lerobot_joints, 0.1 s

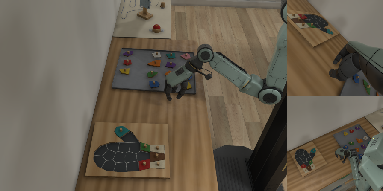R joints 17 -9 128 21 -85 -28, 479 -28 68, 3 2 -100, 96 28 4, 11, tips 19 35 148, 21 77 150, 8 53 89, -13 48 80. Torso joints 706. Base. Camera 586 976 1046, 3 -72 -70, -100 -5 1
{"j1.pos": 17.1, "j2.pos": -9.0, "j3.pos": 127.7, "j4.pos": 20.8, "j5.pos": -84.9, "j6.pos": -28.3, "grip.pos": 10, "thumb_x.pos": 19.4, "thumb_y.pos": 34.7, "thumb_z.pos": 148.5, "index_x.pos": 21.0, "index_y.pos": 77.3, "index_z.pos": 150.3, "middle_x.pos": 8.4, "middle_y.pos": 52.8, "middle_z.pos": 89.3, "ring_x.pos": -13.3, "ring_y.pos": 48.0, "ring_z.pos": 79.9, "t1.pos": 705.8, "forward.pos": 0.0, "left.pos": 0.0, "turn_left.pos": 0.0}

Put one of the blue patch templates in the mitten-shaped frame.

{"j1.pos": 26.4, "j2.pos": -10.2, "j3.pos": 128.8, "j4.pos": 21.0, "j5.pos": -85.6, "j6.pos": -29.6, "grip.pos": 10, "thumb_x.pos": 19.1, "thumb_y.pos": 34.2, "thumb_z.pos": 148.5, "index_x.pos": 21.0, "index_y.pos": 77.3, "index_z.pos": 150.3, "middle_x.pos": 8.4, "middle_y.pos": 52.8, "middle_z.pos": 89.5, "ring_x.pos": -13.3, "ring_y.pos": 48.5, "ring_z.pos": 79.5, "t1.pos": 705.8, "forward.pos": 0.0, "left.pos": 0.0, "turn_left.pos": 0.0}
